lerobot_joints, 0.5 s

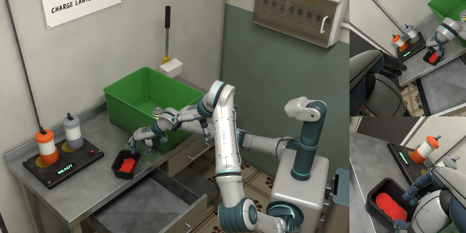R joints 72 17 137 75 12 94 173, 708 -48 1025, 15 6 -99, 95 28 16, 35, tips 15 23 122, 21 73 123, 4 72 123, -12 73 119, -28 75 108. L joints 151 40 90 84 -23 -127 84, 417 116 1345, 0 0 -100, -98 21 0, 93, tips 15 10 122, 21 -103 119, 4 -105 123, -13 -106 119, -28 -102 98. Torso joints 748. Camera 72 1112 2205, 30 -74 -60, -93 -37 0
{"right_j1.pos": 71.6, "right_j2.pos": 17.1, "right_j3.pos": 137.1, "right_j4.pos": 74.6, "right_j5.pos": 12.1, "right_j6.pos": 94.4, "right_j7.pos": 172.7, "right_grip.pos": 37, "right_thumb_x.pos": 14.7, "right_thumb_y.pos": 22.5, "right_thumb_z.pos": 121.8, "right_index_x.pos": 21.2, "right_index_y.pos": 72.5, "right_index_z.pos": 122.6, "right_middle_x.pos": 4.0, "right_middle_y.pos": 72.2, "right_middle_z.pos": 122.9, "right_ring_x.pos": -12.4, "right_ring_y.pos": 73.1, "right_ring_z.pos": 119.3, "right_little_x.pos": -27.7, "right_little_y.pos": 75.0, "right_little_z.pos": 107.6, "left_j1.pos": 150.6, "left_j2.pos": 39.5, "left_j3.pos": 89.7, "left_j4.pos": 84.3, "left_j5.pos": -22.6, "left_j6.pos": -126.5, "left_j7.pos": 83.7, "left_grip.pos": 100, "left_thumb_x.pos": 15.0, "left_thumb_y.pos": 9.7, "left_thumb_z.pos": 122.0, "left_index_x.pos": 21.3, "left_index_y.pos": -103.4, "left_index_z.pos": 119.1, "left_middle_x.pos": 4.0, "left_middle_y.pos": -104.9, "left_middle_z.pos": 122.9, "left_ring_x.pos": -12.6, "left_ring_y.pos": -105.6, "left_ring_z.pos": 119.4, "left_little_x.pos": -28.3, "left_little_y.pos": -101.5, "left_little_z.pos": 98.4, "t1.pos": 748.4}

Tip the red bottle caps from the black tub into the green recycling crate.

{"right_j1.pos": 66.3, "right_j2.pos": 15.6, "right_j3.pos": 139.1, "right_j4.pos": 74.2, "right_j5.pos": 9.6, "right_j6.pos": 90.4, "right_j7.pos": 172.8, "right_grip.pos": 38, "right_thumb_x.pos": 14.5, "right_thumb_y.pos": 22.5, "right_thumb_z.pos": 121.8, "right_index_x.pos": 21.2, "right_index_y.pos": 73.3, "right_index_z.pos": 123.1, "right_middle_x.pos": 4.1, "right_middle_y.pos": 72.3, "right_middle_z.pos": 122.9, "right_ring_x.pos": -12.5, "right_ring_y.pos": 73.5, "right_ring_z.pos": 119.3, "right_little_x.pos": -27.7, "right_little_y.pos": 74.9, "right_little_z.pos": 107.6, "left_j1.pos": 150.7, "left_j2.pos": 39.5, "left_j3.pos": 89.7, "left_j4.pos": 84.2, "left_j5.pos": -22.5, "left_j6.pos": -126.6, "left_j7.pos": 83.7, "left_grip.pos": 100, "left_thumb_x.pos": 15.0, "left_thumb_y.pos": 9.7, "left_thumb_z.pos": 122.0, "left_index_x.pos": 21.3, "left_index_y.pos": -103.4, "left_index_z.pos": 119.1, "left_middle_x.pos": 4.0, "left_middle_y.pos": -104.9, "left_middle_z.pos": 122.9, "left_ring_x.pos": -12.6, "left_ring_y.pos": -105.6, "left_ring_z.pos": 119.4, "left_little_x.pos": -28.3, "left_little_y.pos": -101.5, "left_little_z.pos": 98.4, "t1.pos": 748.0}
